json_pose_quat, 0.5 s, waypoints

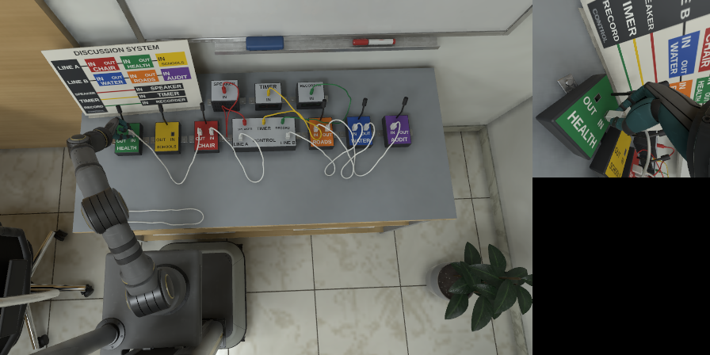R 570 136 60, -1 -48 -88, 100 0 -1, 2, tips 12 30 104, 13 51 105, 6 38 53. Base. Camera 113 -289 1280, 23 -2 -97, -4 -100 2
{"arm": {"position": [0.570, 0.136, 0.060], "rotation": [0.173, 0.685, 0.684, -0.180], "gripper": 0.002, "thumb": [0.012, 0.030, 0.104], "index": [0.013, 0.051, 0.105], "middle": [0.006, 0.038, 0.053]}, "base": [0.000, 0.000, 0.000]}

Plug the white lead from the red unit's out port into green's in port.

{"arm": {"position": [0.567, 0.136, 0.042], "rotation": [0.170, 0.684, 0.685, -0.182], "gripper": 0.000, "thumb": [0.017, 0.062, 0.086], "index": [0.020, 0.018, 0.085]}}
